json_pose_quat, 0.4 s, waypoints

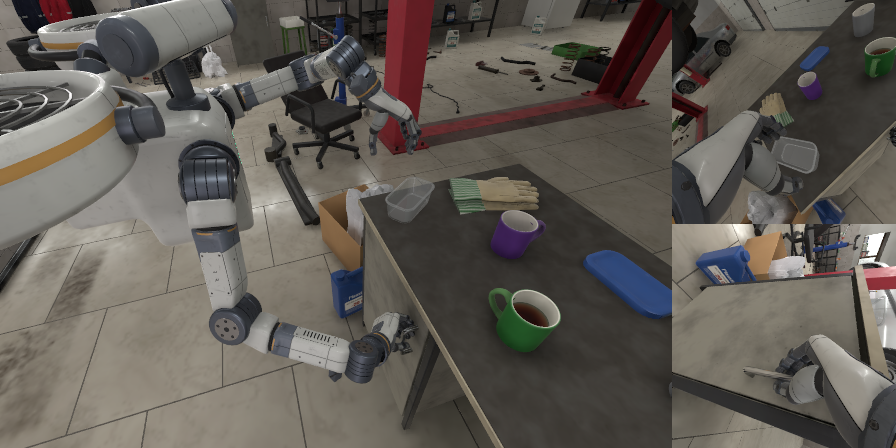R 398 -354 184, 69 -14 -71, 19 98 -1, 6, tips 15 35 125, 21 58 126, 4 54 125, -12 53 122, -27 58 109. L 456 -81 571, -2 -5 -100, -97 25 0, 70, tips 15 -4 124, 21 -89 126, 4 -90 125, -12 -90 122, -27 -88 110. Camera 165 -668 922, 17 72 -67, 96 -28 -5
{"right": {"position": [0.398, -0.354, 0.184], "rotation": [0.378, 0.089, 0.921, -0.040], "gripper": 0.006, "thumb": [0.015, 0.035, 0.125], "index": [0.021, 0.058, 0.126], "middle": [0.004, 0.054, 0.125], "ring": [-0.012, 0.053, 0.122], "little": [-0.027, 0.058, 0.109]}, "left": {"position": [0.456, -0.081, 0.571], "rotation": [0.023, 0.612, -0.791, 0.016], "gripper": 0.070, "thumb": [0.015, -0.004, 0.124], "index": [0.021, -0.089, 0.126], "middle": [0.004, -0.090, 0.125], "ring": [-0.012, -0.090, 0.122], "little": [-0.027, -0.088, 0.110]}}

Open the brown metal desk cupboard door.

{"right": {"position": [0.382, -0.352, 0.184], "rotation": [0.378, 0.090, 0.921, -0.040], "gripper": 0.000, "thumb": [0.019, 0.069, 0.108], "index": [0.020, 0.036, 0.118], "middle": [0.004, 0.046, 0.121], "ring": [-0.012, 0.050, 0.122], "little": [-0.027, 0.057, 0.109]}, "left": {"position": [0.413, -0.130, 0.509], "rotation": [0.038, 0.564, -0.824, 0.021], "index": [0.021, -0.089, 0.125], "middle": [0.004, -0.089, 0.125], "little": [-0.027, -0.091, 0.108]}}
